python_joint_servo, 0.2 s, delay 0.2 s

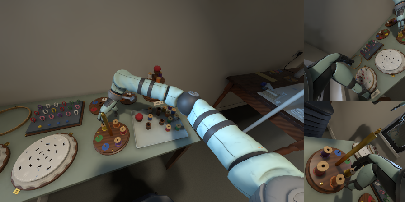R joints 87 29 -60 70 132 -89 -36, 540 33 89, 0 0 -100, -41 91 0, 41, tips 12 13 105, 20 66 106, 5 66 106. L joints -35 86 90 121 136 -110 59, 349 440 339, -1 0 -100, -100 0 1, 81, tips 13 10 103, 18 -89 104, 3 -90 105. Torso joints 148. Base. Head -20 31. Camera 211 -28 519, 64 -29 -71, -33 -94 9
right.servo_j([1.517, 0.510, -1.044, 1.214, 2.312, -1.556, -0.628])
right.gripper.move(0.041)
right.move_thumb(0.012, 0.013, 0.105)
right.move_index(0.020, 0.066, 0.106)
right.move_middle(0.005, 0.066, 0.106)
left.servo_j([-0.603, 1.496, 1.564, 2.111, 2.380, -1.922, 1.027])
left.gripper.move(0.081)
left.move_thumb(0.013, 0.010, 0.103)
left.move_index(0.018, -0.089, 0.104)
left.move_middle(0.003, -0.090, 0.105)
torso.move(0.148)
base.move(0.000, 0.000, 0.000)
head.move(-0.346, 0.546)

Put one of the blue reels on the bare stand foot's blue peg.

right.servo_j([1.423, 0.732, -0.988, 1.330, 2.438, -1.705, -0.719])
left.servo_j([-0.603, 1.495, 1.564, 2.110, 2.380, -1.923, 1.025])
